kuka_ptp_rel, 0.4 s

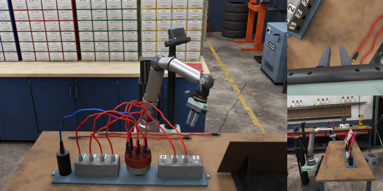R joints -43 9 -3 89 -24 84 99, 448 223 154, 25 -33 -91, -83 -55 -3, 21. Torso joints 250. Base. Camera 1819 38 917, -91 -4 -41, -3 100 -2

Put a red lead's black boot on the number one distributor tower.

PTP_REL {A1 7.26, A2 -11.45, A3 -4.05, A4 13.11, A5 26.51, A6 -5.16, A7 -2.33}
